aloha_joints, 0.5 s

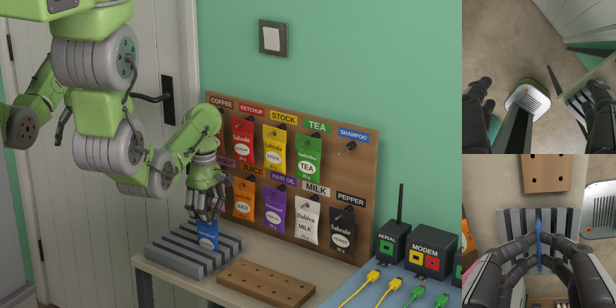R joints -14 6 31 58 141 116 -19, 524 -91 123, 0 0 -100, -99 10 0, 0, tips 18 -8 146, 18 7 146, -18 8 146, -18 -7 146. L joints 10 3 42 73 105 165 -137, 516 275 266, 0 0 -100, 63 -78 0, 126, tips 18 74 147, 18 -74 147, -18 -74 147, -18 74 147. Torso joints 800. Base. Camera -792 -1027 1011, 76 50 -41, 54 -84 -3
[0.177, 0.057, 0.732, 1.278, 1.828, 2.883, -2.384, 1.00, 0.018, 0.074, 0.147, 0.018, -0.074, 0.147, -0.018, -0.074, 0.147, -0.018, 0.074, 0.147, -0.238, 0.101, 0.536, 1.019, 2.461, 2.030, -0.337, 0.00, 0.018, -0.008, 0.146, 0.018, 0.007, 0.146, -0.018, 0.008, 0.146, -0.018, -0.007, 0.146, 0.800, 0.000, 0.000, 0.000]

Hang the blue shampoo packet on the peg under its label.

[0.175, 0.056, 0.734, 1.278, 1.826, 2.884, -2.384, 1.00, 0.018, 0.074, 0.147, 0.018, -0.074, 0.147, -0.018, -0.074, 0.147, -0.018, 0.074, 0.147, -0.153, -0.017, 0.763, 1.116, 2.299, 2.286, -0.579, 0.00, 0.018, 0.000, 0.143, 0.018, -0.005, 0.141, -0.018, -0.003, 0.141, -0.018, 0.005, 0.141, 0.800, 0.000, 0.000, 0.000]
